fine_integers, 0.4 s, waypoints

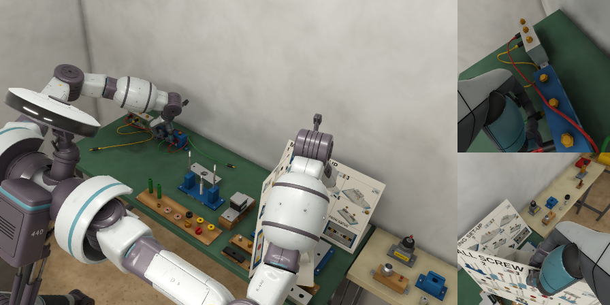R 517 -585 1285, 26 61 -75, 38 -78 -50, 0, tips 21 49 153, 30 65 153, 6 67 154. L 818 232 838, -1 -23 -97, 11 -97 23, 0, tips 25 -44 132, 28 -70 135, 9 -56 78. Base. Camera -432 -896 2150, 66 40 -63, 56 -83 6
51668,-58467,128471,-24552,-3865,-5057,0,2136,4908,15278,2979,6518,15310,577,6670,15415,81816,23156,83797,29017,1565,-268,0,2468,-4379,13202,2801,-6980,13458,864,-5602,7843,0,0,0

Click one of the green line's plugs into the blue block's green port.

51640,-58462,128558,-24526,-3853,-5049,0,2638,9106,13075,2851,3831,13821,650,5271,14710,82401,23169,83800,29015,1569,-213,0,3038,-6402,12185,3137,-4982,12181,867,-5604,7832,-4,-2,-2
